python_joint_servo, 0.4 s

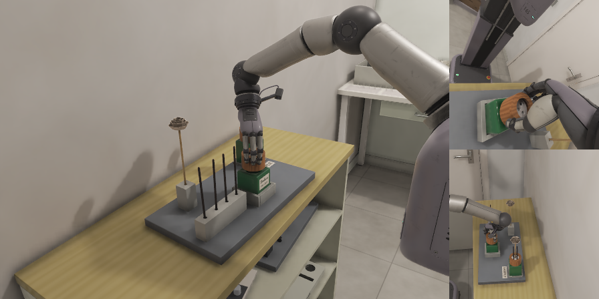R joints 128 8 3 68 20 -87 -137, 504 -133 140, 0 0 -100, -63 78 0, 50, tips 13 8 105, 18 70 105, 4 72 105, -11 67 102. Torso joints 773. Base. Camera 40 543 548, 58 -69 -43, -78 -62 -5
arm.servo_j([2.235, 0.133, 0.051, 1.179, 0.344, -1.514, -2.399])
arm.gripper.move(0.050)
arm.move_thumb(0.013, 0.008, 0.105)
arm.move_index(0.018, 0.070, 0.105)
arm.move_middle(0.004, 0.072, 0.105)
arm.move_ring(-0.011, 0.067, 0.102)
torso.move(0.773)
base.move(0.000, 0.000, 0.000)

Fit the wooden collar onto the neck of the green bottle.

arm.servo_j([2.470, 0.160, -0.063, 1.614, 0.702, -0.970, -2.011])
arm.gripper.move(0.035)
arm.move_thumb(0.012, 0.033, 0.101)
arm.move_index(0.017, 0.057, 0.104)
arm.move_middle(0.003, 0.063, 0.104)
arm.move_ring(-0.010, 0.063, 0.101)
